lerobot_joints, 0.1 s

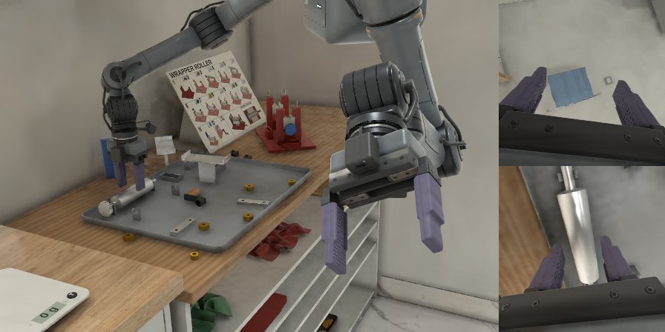R joints 52 31 -70 58 -70 -25 50, 529 -275 909, 0 0 -100, -83 56 0, 52. L joints -20 0 66 134 0 -70 -10, 161 702 1208, 19 82 -54, -77 47 44, 94. Torso joints 626. Base. Camera 331 1212 1499, -8 -93 -35, -99 10 -4
{"right_j1.pos": 52.0, "right_j2.pos": 31.0, "right_j3.pos": -70.2, "right_j4.pos": 57.7, "right_j5.pos": -70.1, "right_j6.pos": -25.2, "right_j7.pos": 50.3, "right_grip.pos": 55, "left_j1.pos": -19.9, "left_j2.pos": -0.2, "left_j3.pos": 66.1, "left_j4.pos": 134.0, "left_j5.pos": 0.0, "left_j6.pos": -70.1, "left_j7.pos": -9.8, "left_grip.pos": 100, "t1.pos": 625.6, "forward.pos": 0.0, "left.pos": 0.0, "turn_left.pos": 0.0}

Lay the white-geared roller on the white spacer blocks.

{"right_j1.pos": 51.2, "right_j2.pos": 29.6, "right_j3.pos": -71.0, "right_j4.pos": 54.2, "right_j5.pos": -67.3, "right_j6.pos": -24.7, "right_j7.pos": 47.8, "right_grip.pos": 55, "left_j1.pos": -19.9, "left_j2.pos": -0.1, "left_j3.pos": 66.1, "left_j4.pos": 134.0, "left_j5.pos": 0.0, "left_j6.pos": -70.1, "left_j7.pos": -9.8, "left_grip.pos": 100, "t1.pos": 625.6, "forward.pos": 0.1, "left.pos": 0.0, "turn_left.pos": 0.0}
